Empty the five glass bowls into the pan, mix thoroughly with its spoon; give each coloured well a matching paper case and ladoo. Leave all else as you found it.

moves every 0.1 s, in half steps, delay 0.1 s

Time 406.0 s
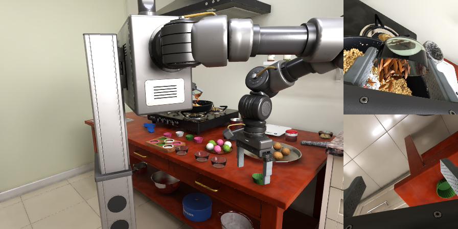C512 R561587407500600500467500595110e601490370 L547547636577534554564468430070e437492599

L496496492528500476500e543518509
L498496495521500482500
L497496497513500488500
L499494497507500492500
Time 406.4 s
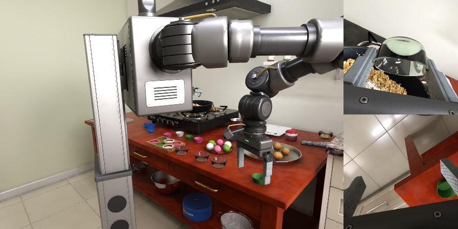C512 R561587407500600500467500595110e601490370 L545547635580513558559471425070e444495601

L501498498
hold
hold
hold
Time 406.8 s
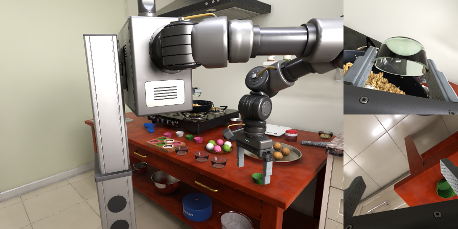C512 R561587407500600500467500595110e601490370 L545546635580510559559471424070e446495601

hold
L502500501497500503500
L504500501491502507500
L506502502482502515500
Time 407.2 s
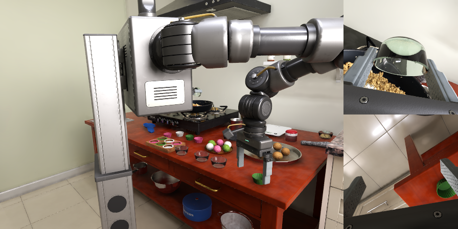C512 R561587407500600500467500595110e601490370 L546546635580513558559471425070e444494601

L507502505476500521500
L508502503472500526500
L512502496469500527500
L518502479468500525500
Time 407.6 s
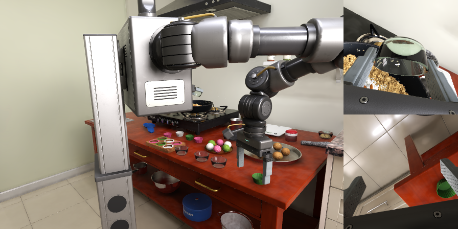C512 R561587407500600500467500595110e601490370 L548547635577534554563467430070e437492599

L526502462468498525500
L536500441466496524500
L543498420467494522500
L548498405468492518500e591478517
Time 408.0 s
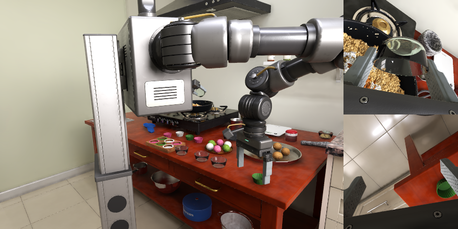C512 R561587407500600500467500595110e601490370 L554547626569558544570462440070e447488602

L551496397471490515500
L552498393472490513500
L552496393474492512500
L549498392474492512500
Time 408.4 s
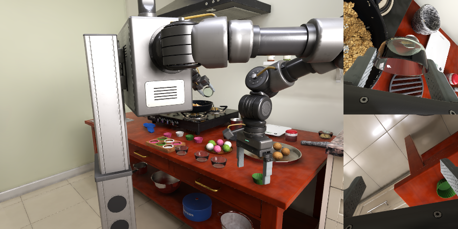C512 R561587407500600500467500595110e601490370 L565545605560572535578458453070e469483603

L543498390473492512500
L540498387473490512500e610458475
L535500387473490512500e604456469
L534500385473492512500e595462466
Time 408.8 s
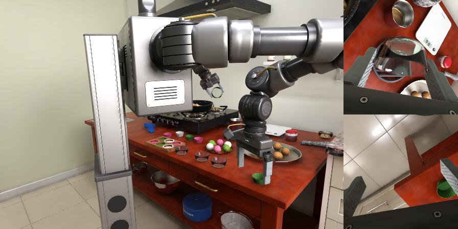C512 R561587407500600500467500595110e601490370 L574545582552582524584457467070e491475598

L530502383473492512500
L529500383473492512500
L526502384473492510500
L524504383473490510500
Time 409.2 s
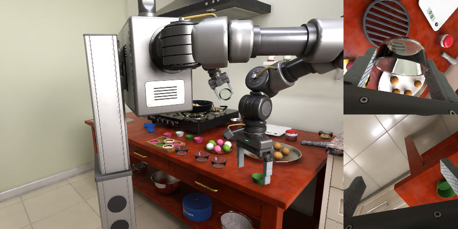C512 R561587407500600500467500595110e601490370 L580545557544589510589458480070e509471590

L525508382473490512500
L522516383473492512500e567504456
L520526384473492512500
L514538388473492510500
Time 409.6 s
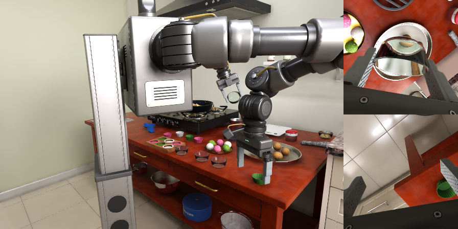C512 R561587407500600500467500595110e601490370 L585548533536593495593463494070e524473581

L511546389471490509500
L509554397471490509500
L506562398471492511500
L505564402473492510500
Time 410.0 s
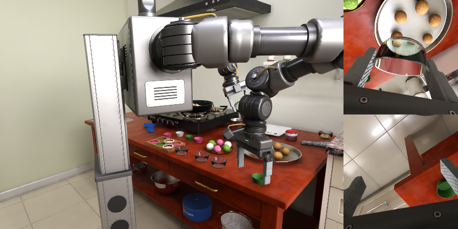C512 R561587407500600500467500595110e601490370 L588558510530593478595471508070e534484573

L503568401473492510500
L503568401473492510500
L504566404473490510500
L504568404473490510500
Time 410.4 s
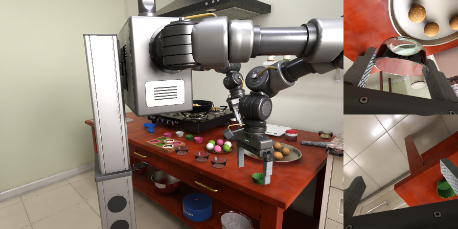C512 R561587407500600500467500595110e601490370 L588573489525589462597481518070e540500565

L502568403473492510500
L503566406474492508500
L503566408474490508500
L504570417476492508500e501574449
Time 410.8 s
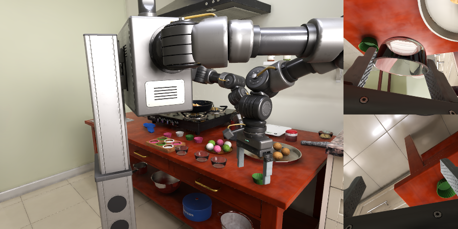C512 R561587407500600500467500595110e601490370 L589587469521582447596493527070e541519554

L503570431481494506500
L503570461489496502500
L501568485
L499552502
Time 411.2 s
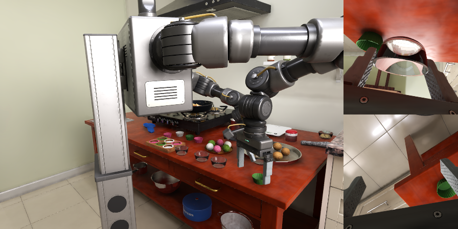C512 R561587407500600500467500595110e601490370 L590602456520577439595500531070e540530546

L499530502500500500522
L499512502
hold
hold
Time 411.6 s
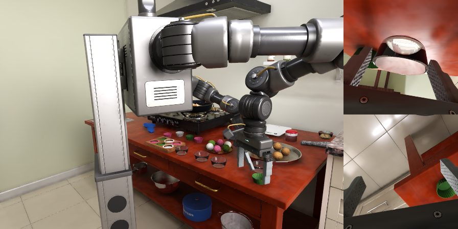C512 R561587407500600500467500595110e601490370 L590608457520576439595500531092e539533545

hold
hold
R503494503 L499488508
R509486505 L496472518
R514474509e501462504 L491448533501500498500
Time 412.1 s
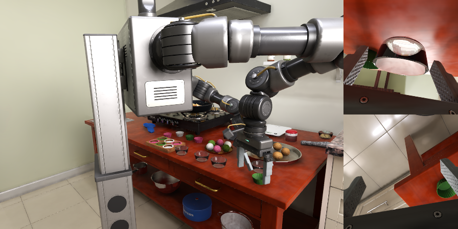C512 R561586407500600500467500595110e601488370 L590606458520577439595500531092e539531547

R519466513e499456502 L487426544
R517468512e498462499 L488408540
R510478508 L493398525
R505490504 L497396509e512434527
